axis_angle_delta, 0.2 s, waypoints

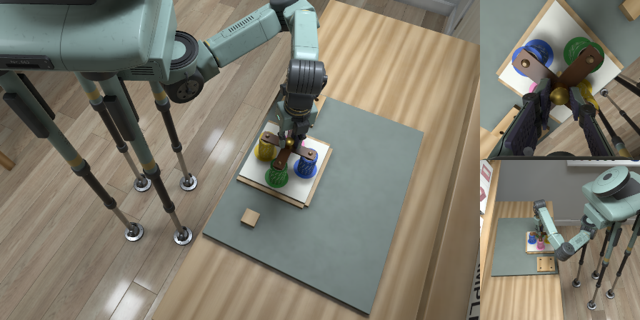R 533 -179 1004, -1 0 -100, -95 -30 1, 26. Base. Camera 419 -686 1819, -2 48 -88, 100 3 0

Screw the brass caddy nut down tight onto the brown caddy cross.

position: 0.0 -0.1 0.0; rotation: -0.70 -0.02 0.71 0.7; gripper: 4.1
base: 0.0 0.0 0.0
